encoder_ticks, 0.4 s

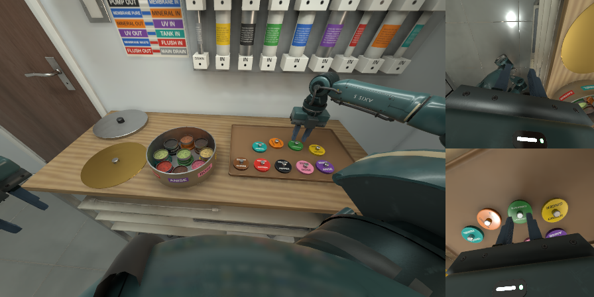R joints 75 89 -78 98 -91 87 -134, 376 -507 871, 0 0 -100, -60 -80 0, 28. L joints 130 60 -125 120 -73 82 -82, 383 265 949, -1 0 -100, 71 -70 0, 36. Torso joints 320. Base. Head -26 44. Camera 103 -36 1252, 64 -32 -70, -44 -90 0
2905,3055,1160,3166,1017,3042,526,28,3527,2732,625,3409,1220,2977,1110,36,320,0,0,2048,1751,2551

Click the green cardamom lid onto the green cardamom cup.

2877,3052,1143,3160,1009,2996,524,28,3527,2732,625,3409,1220,2977,1110,36,320,0,0,2048,1751,2551
